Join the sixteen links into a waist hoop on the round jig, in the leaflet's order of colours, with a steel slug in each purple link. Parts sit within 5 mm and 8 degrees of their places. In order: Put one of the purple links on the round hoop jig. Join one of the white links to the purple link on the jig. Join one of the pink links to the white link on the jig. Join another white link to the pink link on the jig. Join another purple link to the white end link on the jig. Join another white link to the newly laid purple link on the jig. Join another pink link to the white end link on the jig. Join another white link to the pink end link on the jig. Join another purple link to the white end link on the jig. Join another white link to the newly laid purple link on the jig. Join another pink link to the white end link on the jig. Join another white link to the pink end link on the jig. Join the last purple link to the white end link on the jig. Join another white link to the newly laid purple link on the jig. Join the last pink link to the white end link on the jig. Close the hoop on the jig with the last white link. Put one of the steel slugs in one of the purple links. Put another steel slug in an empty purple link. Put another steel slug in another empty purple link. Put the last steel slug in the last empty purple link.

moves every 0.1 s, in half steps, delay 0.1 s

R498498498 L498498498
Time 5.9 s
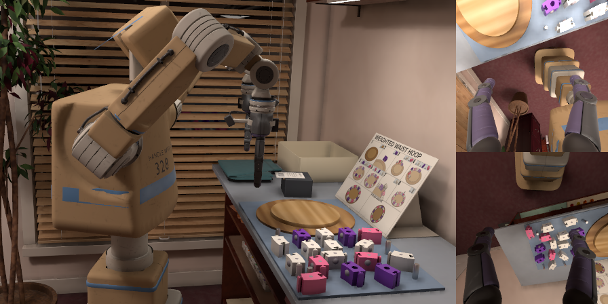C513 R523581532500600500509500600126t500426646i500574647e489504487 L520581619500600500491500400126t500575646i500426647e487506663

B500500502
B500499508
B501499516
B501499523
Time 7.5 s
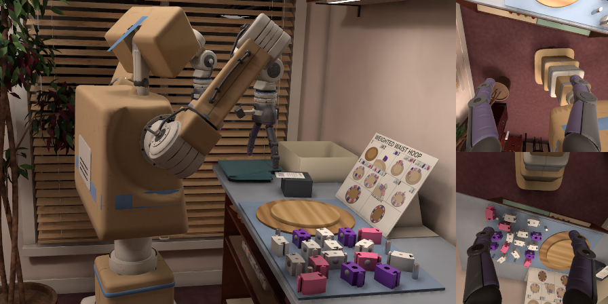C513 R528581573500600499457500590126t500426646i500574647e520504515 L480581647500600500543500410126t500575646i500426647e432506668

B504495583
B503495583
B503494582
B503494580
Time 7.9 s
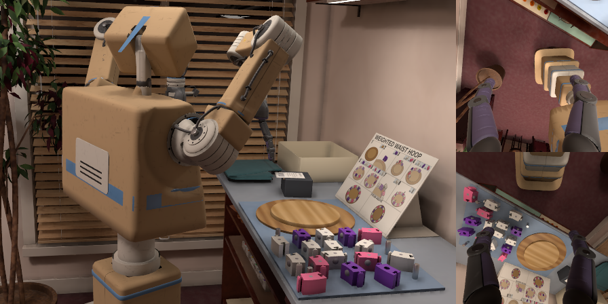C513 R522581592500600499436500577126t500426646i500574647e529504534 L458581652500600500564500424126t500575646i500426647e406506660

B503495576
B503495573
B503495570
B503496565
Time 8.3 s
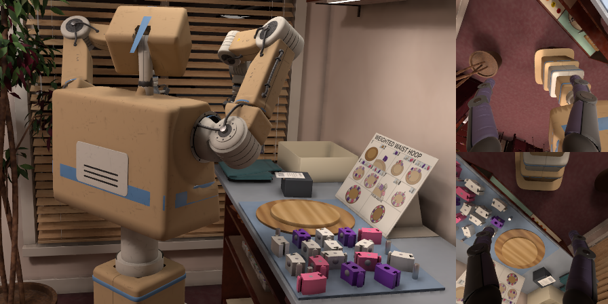C513 R513581608500600499420500560126t500426646i500574647e533504553 L437581651500600500580500440126t500575646i500426647e384506647

B503496559
B502497553
B502497549
B502497540
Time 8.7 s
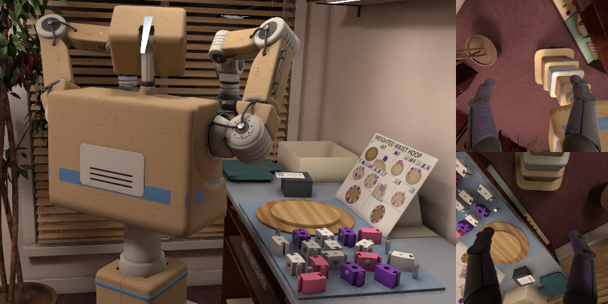C513 R504581618500600499411500545126t500426646i500574647e533504568 L421581647500600500590500455126t500575646i500426647e369506633

B501498533
B501498526
B501498519
B500499511
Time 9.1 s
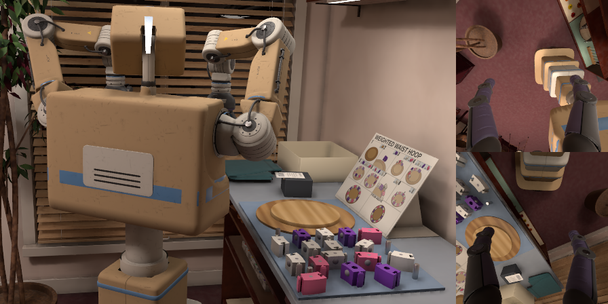C513 R498581623500600500407500536126t500426646i500574647e532504577 L413581644500600500593500464126t500575646i500426647e362506624

B501500505
B504498510
B509495523
B515492537
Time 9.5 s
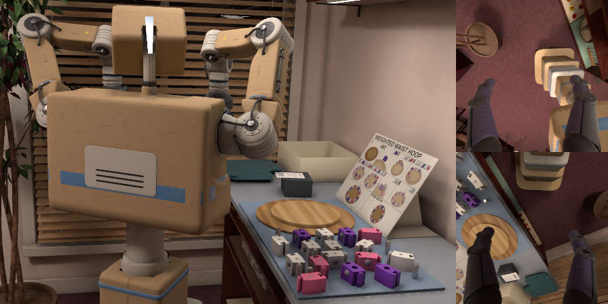C513 R496581625500600500406500533126t500426646i500574647e532504580 L410581643500600500595500467126t500575646i500426647e360506622

B519490548
B523488558
B526487566
B529486572
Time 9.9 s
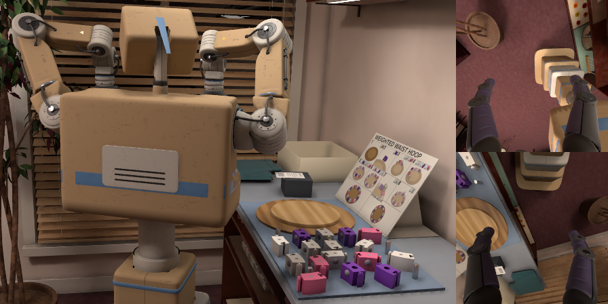C513 R492581638500600500402500518126t500426646i500574647e533504597 L404581643500600500598500482126t500575646i500426647e358506614

B530486575
B529486573
B527486568
B525487564
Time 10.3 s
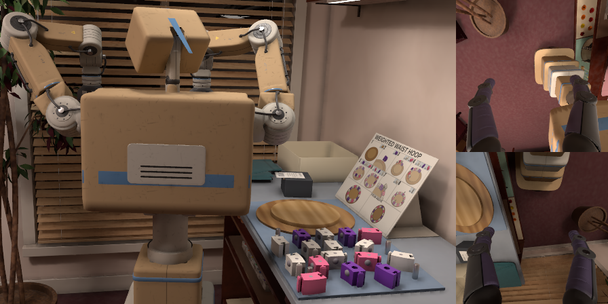C513 R481581655500600500400500496126t500426646i500574647e530504624 L394581640500600500600500504126t500575646i500426647e355506602

B521489555
B517492542
B512494529
B506496516
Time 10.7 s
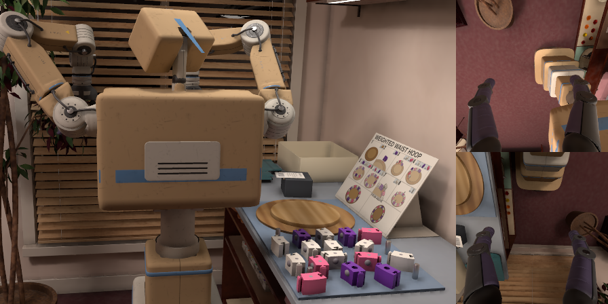C513 R471581665500600500402500481126t500426646i500574647e525504643 L388581637500600500598500519126t500575646i500426647e355506593

hold
hold
hold
hold
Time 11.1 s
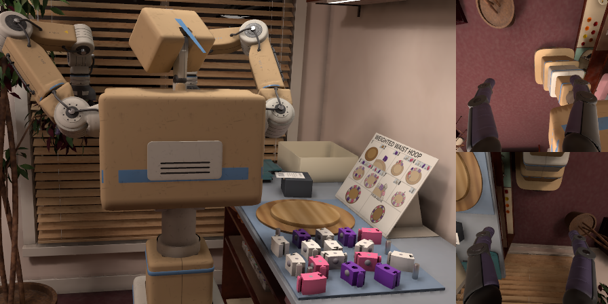C513 R470581665500600500402500479126t500426646i500574647e523504646 L388581636500600500598500521126t500575646i500426647e356506591

R502498500
R504492497e497500505 L504490497e497500509
R504480497e498494510 L504480497e492498513
R504472497e496486513 L502472498e490490516
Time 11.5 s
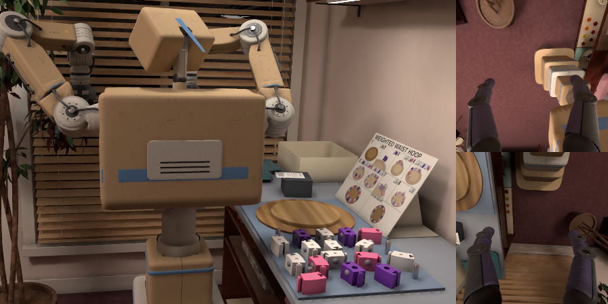C513 R471580665500600500402500479126t500426646i500574647e523504646 L388580637500600500598500521126t500575646i500426647e355506592

R502464498e496478511 L502464498e492480515
R502456498e493472509 L504454497e496472513
R504446497e492466503 L504446497e500464510
R504448497e494464503 L504448497e501460506
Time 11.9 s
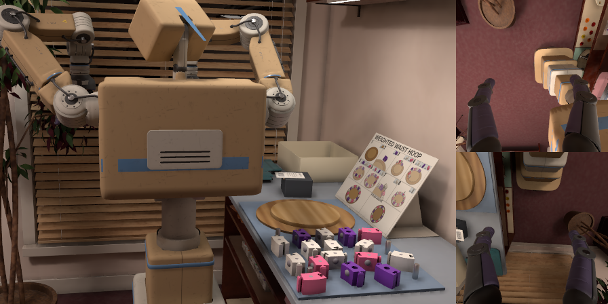C513 R470572665500600500402500479126t500426646i500574647e523499648 L388573637500600500598500521126t500575646i500426647e354502594

R504454497e494466503 L504452497e503458504
R502456498e494466503 L502454500e503460504
R502456498e495466505 L502456500e503460504
R504456497e495466505 L504456497e502458502
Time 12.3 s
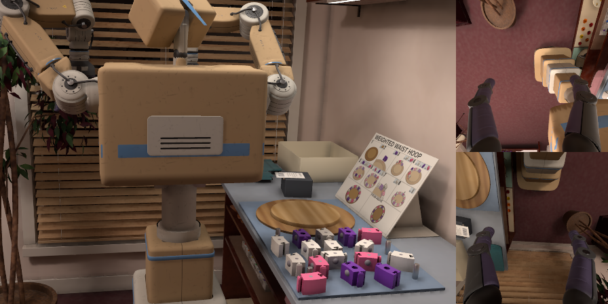C513 R470561665500600500402500479126t500426646i500574647e522490649 L387561637500600500598500521126t500575646i500426647e354492594

R504458497e497466505 L504458497e500460502
R504458497e496462501 L504458497e500460502
R504456497e496460499 L502454498e502458502
R502458498e496462501 L502456498e502460502
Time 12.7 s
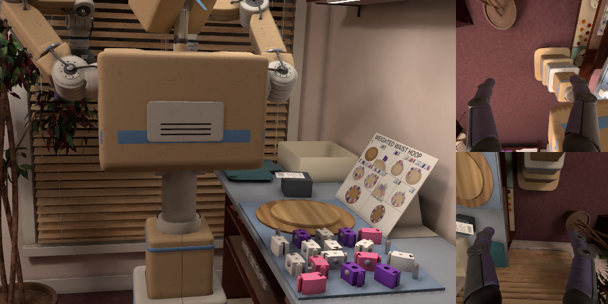C513 R470552665500600500402500479126t500426646i500574647e522482649 L388552637500600500598500521126t500575646i500426647e354483594

R502458498e496462501 L504458497e503460504
R504458497e498460498 L504458497e503460504
R504460497e498460500 L504458497e501460504
R504458497e498460500 L504456497e501460504
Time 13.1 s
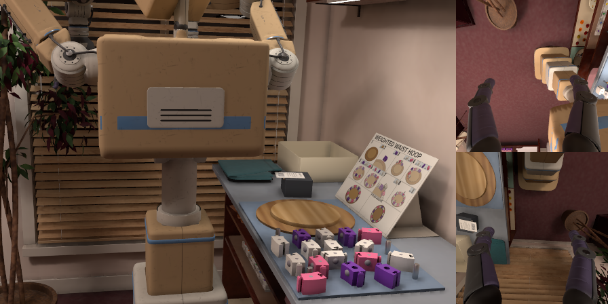C513 R470543665500600500402500479126t500426646i500574647e522474649 L387543636500600500598500521126t500575646i500426647e354474594

R504456497e498460498 L504456499e503460504
R504458497e498462500 L504458499e503460504
R504458497e496462501 L504458497e500460502
R504456499e496460501 L502456498e500460502
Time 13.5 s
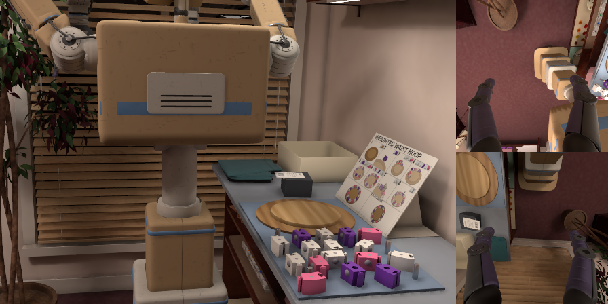C513 R470534665500600500402500479126t500426646i500574647e522465649 L388534637500600500598500521126t500575646i500426647e354465594

R504458497e496462501 L502458498e501460504
R502464498e499464504 L504464497e499462504
R504476497e499470506 L504474497e497470507
R504484497e499482504 L504482497e499482504
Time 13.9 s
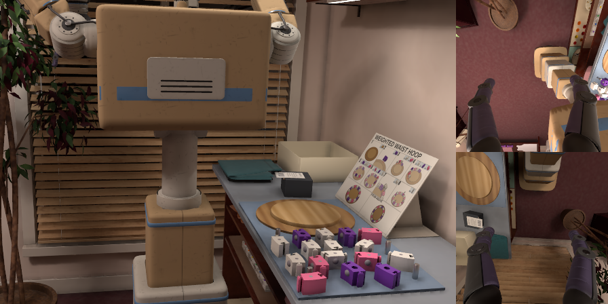C513 R470526665500600500402500479126t500426646i500574647e522456649 L387526637500600500598500521126t500575646i500426647e354457594

hold
hold
hold
R504498497
R504504499498500502500
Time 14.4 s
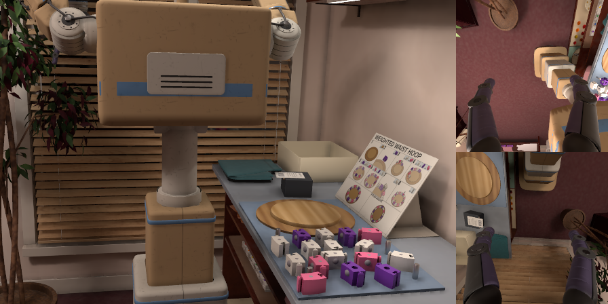C513 R470525665500600500402500479126t500426646i500574647e522454650 L387525637500600500598500521126t500575646i500426647e354454594

R504512499497500505500
R502520500493500507500
R500528500491500507500
R500536502487502510500e520542537
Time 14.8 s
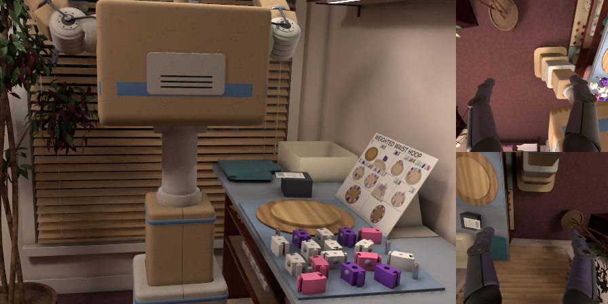C513 R470528666498600497402497479126t500426646i500574647e524456653 L387525637500600500598500521126t500575646i500426647e354454594

R502542500486504514500e529554544
R502550500484506517500e538564547
R502556500483508519500e542574546
R504562497481512521500e547582543
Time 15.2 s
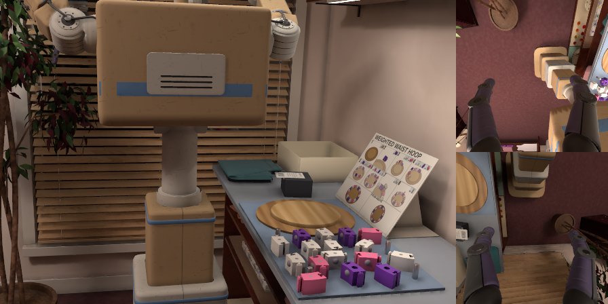C513 R469538666488598487402486483126t500426646i500574647e530467662 L387525637500600500598500521126t500575646i500426647e354454594

R505568495481516521500e554590536
R509572495481518521500e559600529
R513574492479524521500e564606519
R517578491479530521500e572612505
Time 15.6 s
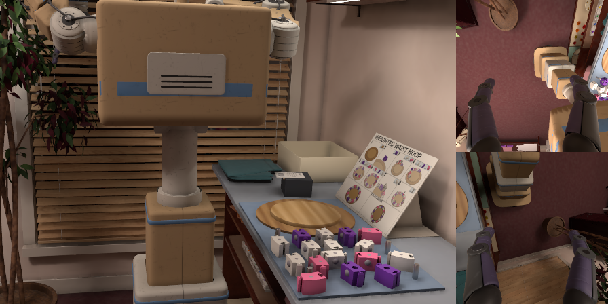C513 R469553665471592475405470497126t500426646i500574647e542487670 L387525637500600500598500521126t500575646i500426647e354454594

R525582490481534519500e578614492
R534586487480538515500e582614477
R542588485479544511500e581606463
R554590484481548507500e587598446
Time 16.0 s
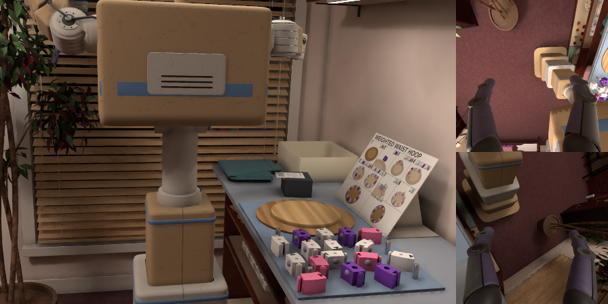C513 R474571663453583471412459526126t500426646i500574647e558511669 L388525637500600500598500521126t500575646i500426647e354454594

R568592479482550503500e589586434
R577588474485548496500e585568424
R590588466485550492500e584552416
R599582460488550486500e581534411
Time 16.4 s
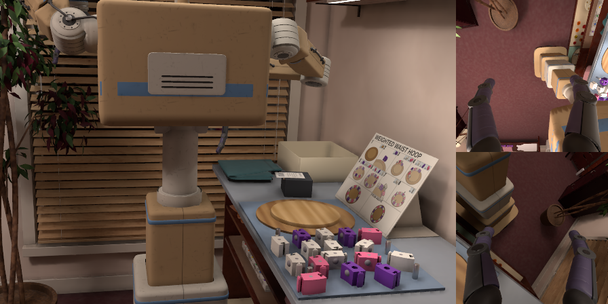C513 R487591660442579479429463560126t500426646i500574647e577530655 L388525637500600500598500521126t500575646i500426647e354454594

R608574455489546481500e575516412
R614564450490544477500e568498417
R615554446492540473500e559484424
R616544442493536471500e552472431
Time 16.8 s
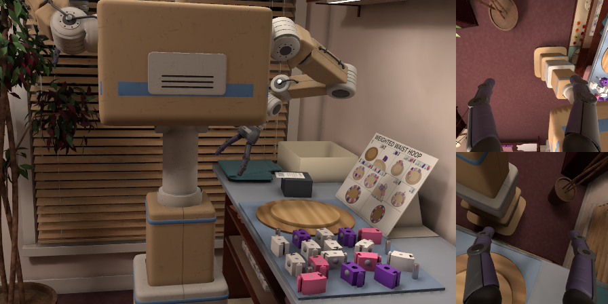C513 R507606652446584491448476582126t500426646i500574647e594533635 L388525637500600500598500521126t500575646i500426647e354454594

R613532442495530470500e544462443
R607520443495526470500e537456454
R601510444497520470500e529452465
R595502447498516472500e522452470
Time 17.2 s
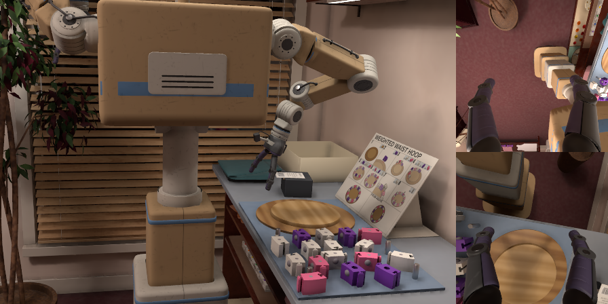C513 R536616639466594499470490595126t500426646i500574647e605525622 L388525637500600500598500521126t500575646i500426647e354454594

R584496453498514474500
R572492457498510476500
R561488462499508478500
R552486470499506480500
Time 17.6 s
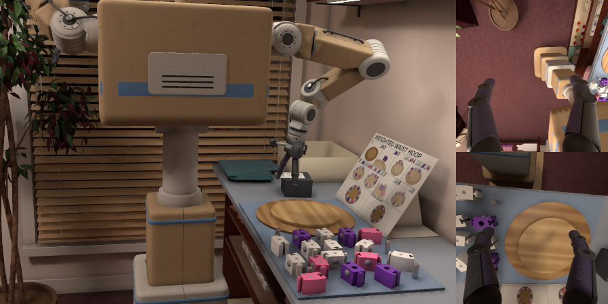C513 R555616629485599500479497598126t500426646i500574647e609514618 L388525637500600500598500521126t500575646i500426647e354454595

R542486473500504484500
R533488479500502488500
R524490484499502492500
R515492490499502494500
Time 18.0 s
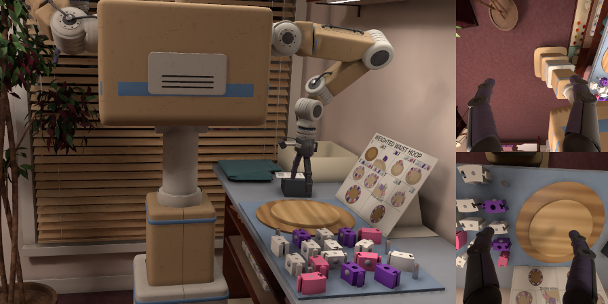C513 R565614624497600500482499598126t500426646i500574647e610507617 L388525637500600500598500521126t500575646i500426647e354454595

R505496493
hold
hold
hold
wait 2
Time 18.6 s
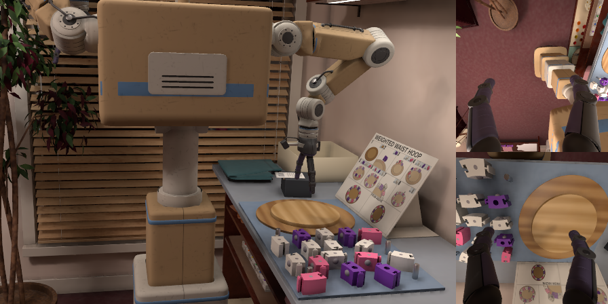C513 R567613623500600500482500598126t500426646i500574647e610506617 L388525637500600500598500521126t500575646i500426647e354454595

R497496496
R497494496
hold
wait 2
R504500489500492500500t500512500i500488500
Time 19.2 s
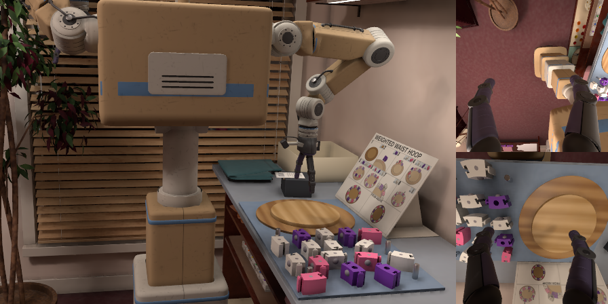C513 R567613623500600500482500598126t500426646i500574647e610506617 L388525637500600500598500521126t500575646i500426647e354454595

R512504476500484500500
R522508456500474500500t500511499i500489499
R531510439502462500500t500507499i500490499
R544514416502446500500t500506500i500489500
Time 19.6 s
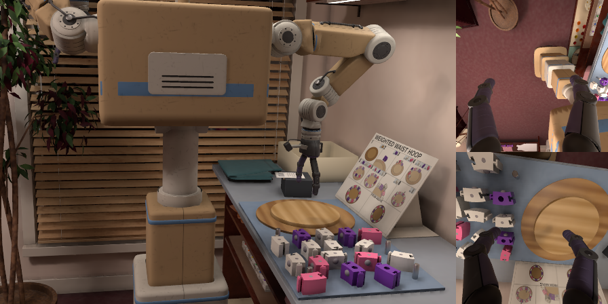C513 R569614618500600499471501596107t500438646i500561647e610503617 L388525637500600500598500521126t500575646i500426647e354454595

R554518403500436500500t500505500i500488500
R557520396502430500500t500506500i500488500
R559520394502428500500t500507500i500488500
R560520392502428500500t500508500i500488500
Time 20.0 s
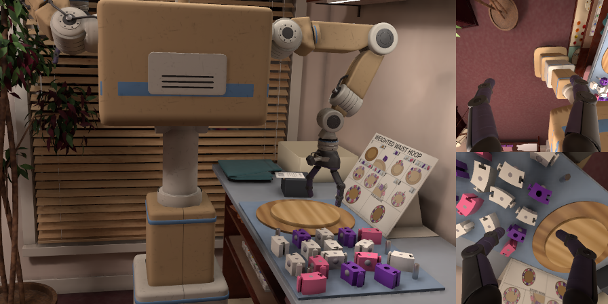C513 R580618598500600499432501574086t500445646i500548647e611502615 L388525637500600500598500521126t500575646i500426647e354454595

R556520392502430500500t500508500i500488500
R558520390502428500500t500508500i500488500
R556520390502426500500t500508500i500495500
R556520390500428498500t500509500i500495500
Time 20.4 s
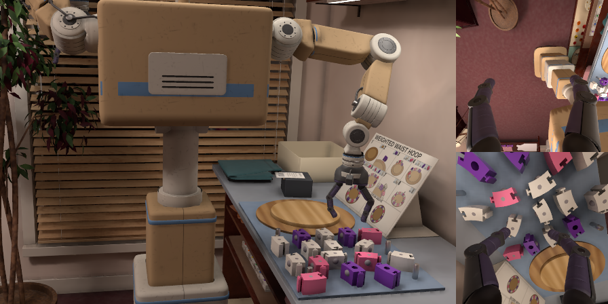C513 R593623575500600500404500529062t500455646i500534647e611512607 L388525637500600500598500521126t500575646i500426647e354454595

R555522394500432498500t500512500
R550522403502436498500t500503500i500493499
R543524414502444498500t500513497i500477493
R529532441500462498500t500504499i500495499
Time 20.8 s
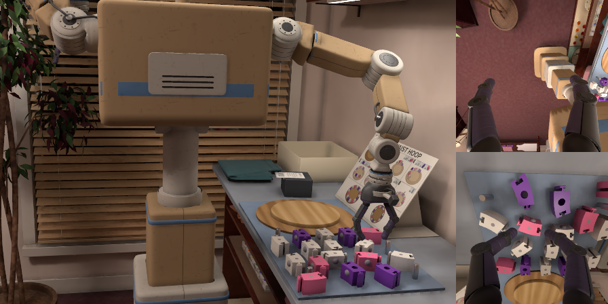C513 R605628553499600500403499477046t500467646i500529646e609523593 L388525637500600500598500521126t500575646i500426647e354454595

R515538467499480496500t500515497i500487496
R506530487499492496500t500498502i500513504
R502512498i500512503
R500502500500500498500t500493502
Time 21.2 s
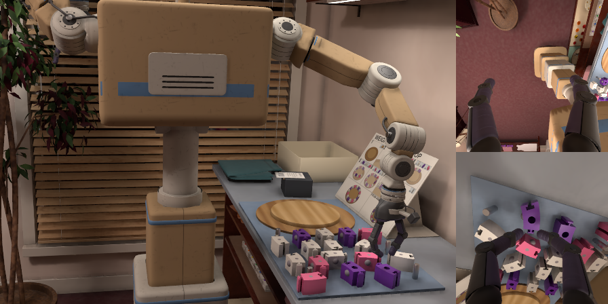C513 R610635544499600500409500458023t500477644i500517644e606530584 L388525636500600500598500521126t500575646i500426647e354454595

hold
hold
hold
hold
hold
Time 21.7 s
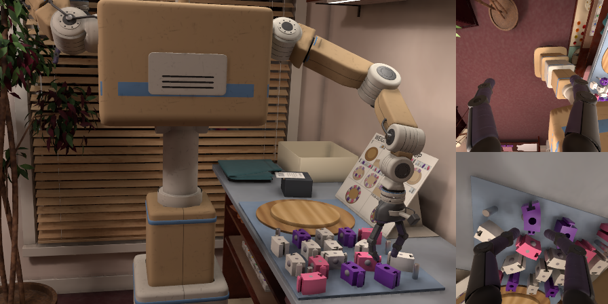C513 R610636544500600500409500458042t500470646i500529647e606530584 L388525636500600500598500521126t500575646i500426647e354454595

R498496500
R498498502
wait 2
R500496498
hold
R500500498
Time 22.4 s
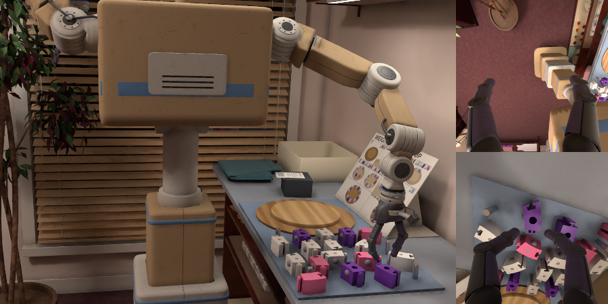C513 R610636544500600500409500458042t500470646i500529647e606530584 L388525636500600500598500521126t500575646i500426647e354454595

R498508498
R497518496498502500500
R497524496
R500526498
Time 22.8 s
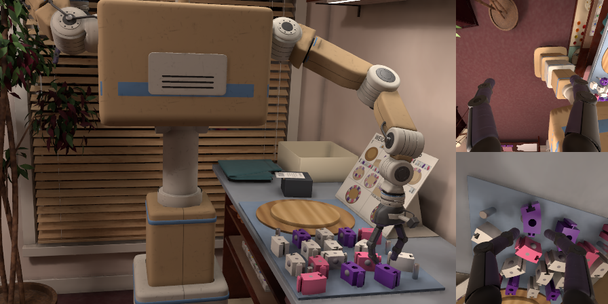C513 R610639544500600500409500459042t500470646i500529647e605531584 L388525636500600500598500521126t500575646i500426647e354454595

R498526498
R498520498t500505500i500495500
R498510498
R500502500t500505500i500495500
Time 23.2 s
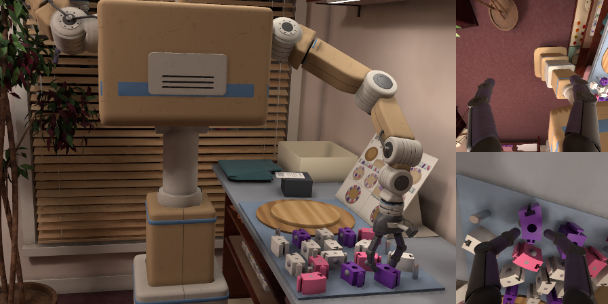C513 R610644544500600499409500459038t500473646i500527647e603535582 L388525636500600500598500521126t500575646i500426647e354454595

Rt500505500i500495500
Rt500501500i500499500
Rt500513495i500481493
Rt500525489i500464482
R498490498t500531484i500456474
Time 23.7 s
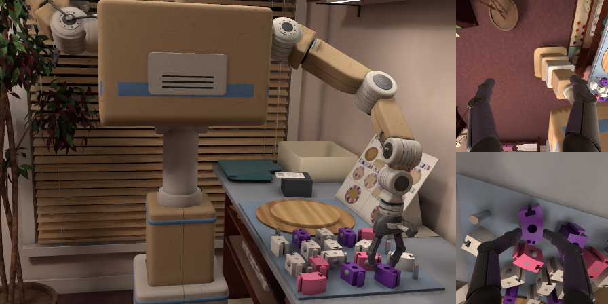C513 R610644544500600499409500459030t500477646i500523646e603535581 L388525636500600500598500521126t500575646i500426647e354454595

R498476498i500456475
R500454498t500531484i500455473
R498432500t500532484i500454472
R492430511i500453472
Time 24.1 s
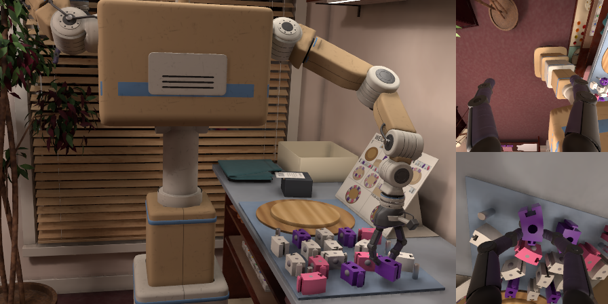C513 R610638544500600499409500459028t500479645i500523646e605532583 L388525636500600500598500521126t500575646i500426647e354454595

R480444527502502502500
R462468554502506502500
R447486579500508500500
R436494595500508500500
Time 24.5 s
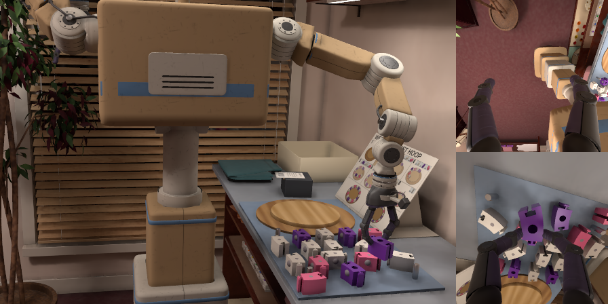C513 R606628550500600500408500461028t500479645i500523646e609524592 L388525636500600500598500521126t500575646i500426647e354454595

R434498597500508502500
R434498599500510502500
R434498599500510502500
R432496599500508502500
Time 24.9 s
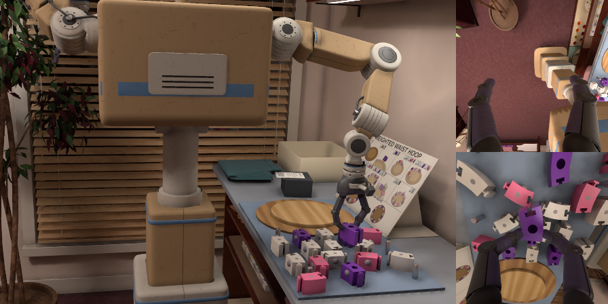C513 R590628575501600499405501468028t500479645i500523646e611517603 L388525637500600500598500521126t500575646i500426647e354454595

R432496597500508502500
R434498597500510502500
R432498599500510502500
R434498595500508500500
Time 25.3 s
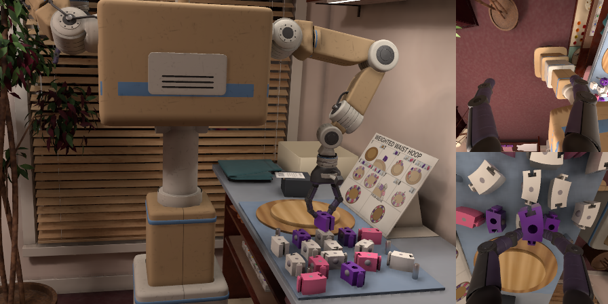C513 R576628597500600500403500475028t500479645i500523646e611513610 L388525637500600500598500521126t500575646i500426647e354454595

R434498597500508500500
R434498597498510500500
R434496597498510500500e470566543
R438496597500508498500e460572557
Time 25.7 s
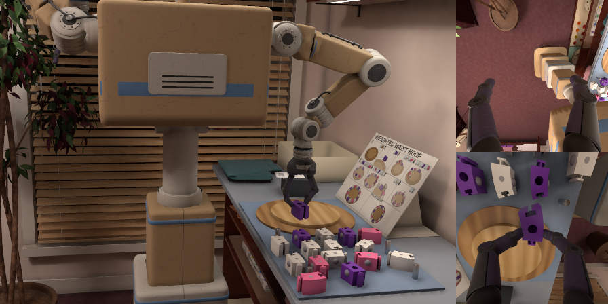C513 R561628619499600500402499482028t500479645i500523646e608521615 L388525637500600500598500521126t500575646i500426647e354454595

R436498599500508498500
R436500597498510498500
R435500593498510498500
R443504578498508500500e437536564
